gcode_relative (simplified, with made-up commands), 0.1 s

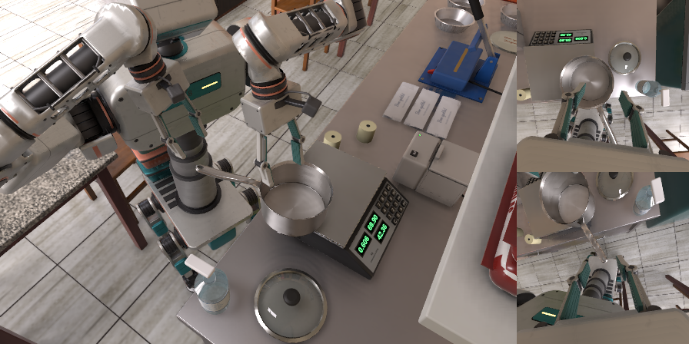R 348 -100 1221, 17 19 -97, 31 -94 -13, 60. L 528 24 1215, 24 4 -97, 9 -100 -2, 76. Camera 879 -290 1777, -51 36 -78, 58 81 0

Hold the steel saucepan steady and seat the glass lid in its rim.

T1 G91 G1 X2.3 Y2.8 Z-7.5 A1.0 B-0.6 C1.2 S59.9
T2 G91 G1 X18.3 Y-10.8 Z-12.9 A0.1 B-1.3 C0.4 S75.9
